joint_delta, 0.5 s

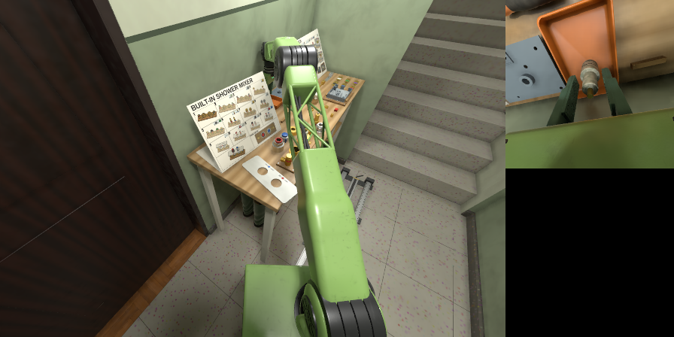R joints -7 62 45 0 73 -50, 1135 136 49, 0 0 -100, -84 55 0, 40. Torso joints 573. Camera 18 197 641, 66 2 -75, 3 -100 0

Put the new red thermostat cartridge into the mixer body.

R500487477500536499500
